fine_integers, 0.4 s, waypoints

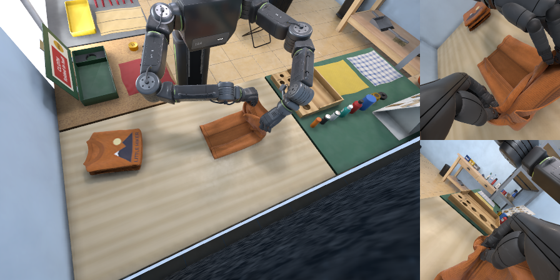R 463 60 119, 0 38 -93, 0 93 38, 0, tips 12 32 104, 18 44 106, 2 41 107, -10 38 102, -23 40 92. L 607 55 118, 0 18 -98, 0 98 18, 0, tips 11 -36 104, 18 -46 105, 4 -47 106, -11 -40 102, -23 -42 92. Base. Camera 907 -409 819, -40 26 -88, 41 91 8
46325,5960,11931,66,30789,6051,0,1172,3231,10403,1823,4362,10597,190,4129,10709,-1034,3839,10236,-2272,3995,9191,60743,5539,11846,46,-31280,-2768,0,1054,-3601,10389,1781,-4606,10533,395,-4653,10565,-1053,-4036,10229,-2328,-4177,9208,0,0,0

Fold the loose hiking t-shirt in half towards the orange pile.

46317,5889,11935,65,30791,6059,0,1677,6462,8609,1587,2326,9549,507,2820,9893,-1031,3850,10228,-2309,4068,9189,60749,5471,11853,42,-31282,-2778,0,1780,-6686,8573,1584,-2748,9642,420,-3584,10050,-1059,-4051,10168,-2264,-4218,9217,0,-1808,0
